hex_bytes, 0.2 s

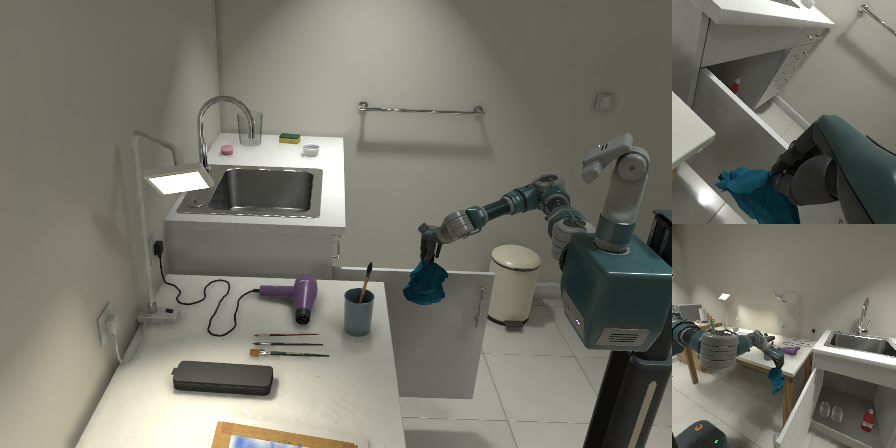R 326 899 1663, -13 99 7, -26 -10 96, 0, tips 14 39 125, 19 51 126, 3 47 125, -13 47 122, -27 49 109. Camera 1016, 2 43 90, 100 -4 0

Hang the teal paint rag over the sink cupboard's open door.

7839019C5800800800FF980B83B7D68017D67E78087E57F8800800800800800800
